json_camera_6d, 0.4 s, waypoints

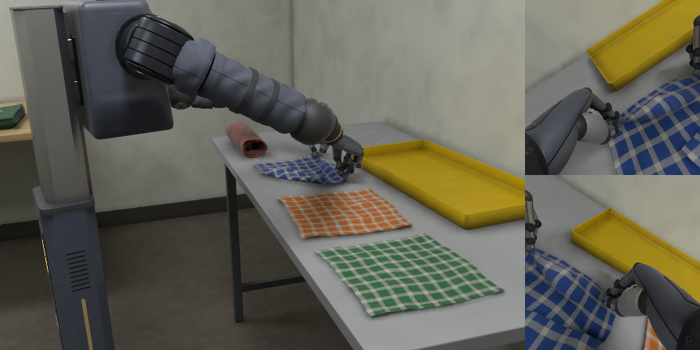R 232 -11 1579, -2 86 51, 93 -18 33, 0, tips 15 41 125, 23 46 124, 7 51 126, -10 40 65, -21 39 59. L 178 -70 1760, 10 99 11, -98 11 -15, 0, tips 16 -39 124, 26 -50 126, 7 -52 123, -10 -40 63, -21 -39 57. Base. Camera 530, -4 -95 -32
{"right": {"position": [0.232, -0.011, 1.579], "rotation": [-0.376, -0.482, 0.791, 0.926, -0.175, 0.333], "gripper": 0.000, "thumb": [0.015, 0.041, 0.125], "index": [0.023, 0.046, 0.124], "middle": [0.007, 0.051, 0.126], "ring": [-0.010, 0.040, 0.065], "little": [-0.021, 0.039, 0.059]}, "left": {"position": [0.178, -0.070, 1.760], "rotation": [0.160, 0.092, -0.983, -0.982, 0.113, -0.149], "gripper": 0.000, "thumb": [0.016, -0.039, 0.124], "index": [0.026, -0.050, 0.126], "middle": [0.007, -0.052, 0.123], "ring": [-0.010, -0.040, 0.063], "little": [-0.021, -0.039, 0.057]}, "base": [0.000, 0.000, 0.000]}

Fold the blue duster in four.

{"right": {"position": [0.232, -0.024, 1.574], "rotation": [-0.376, -0.482, 0.791, 0.926, -0.175, 0.334], "gripper": 0.000, "thumb": [0.021, 0.083, 0.100], "index": [0.016, 0.027, 0.114], "middle": [0.004, 0.030, 0.113], "ring": [-0.010, 0.040, 0.061], "little": [-0.020, 0.040, 0.055]}, "left": {"position": [0.177, -0.083, 1.754], "rotation": [0.159, 0.092, -0.983, -0.982, 0.113, -0.149], "gripper": 0.000, "thumb": [0.021, -0.080, 0.100], "index": [0.017, -0.029, 0.115], "middle": [0.004, -0.035, 0.114], "ring": [-0.010, -0.040, 0.058], "little": [-0.021, -0.039, 0.053]}, "base": [0.000, 0.000, -0.001]}
